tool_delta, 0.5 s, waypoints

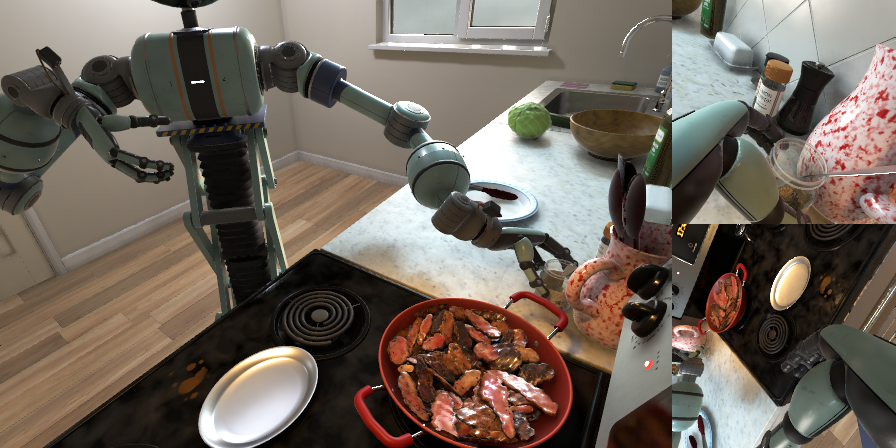R -325 220 670, 87 27 42, 15 67 -73, 83, tips 15 -1 126, 21 96 126, 4 99 125, -12 101 122. L 373 474 543, 44 60 -67, -84 0 -55, 71, tips 15 -5 125, 24 -90 125, 6 -92 125, -10 -41 65. Camera 518, -3 52 85, 100 6 0

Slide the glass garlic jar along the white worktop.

R497504524523517533508t500494498i500505499m500501500r500500500 L499499503500500500486t500500500i500514500m500516500r500500501
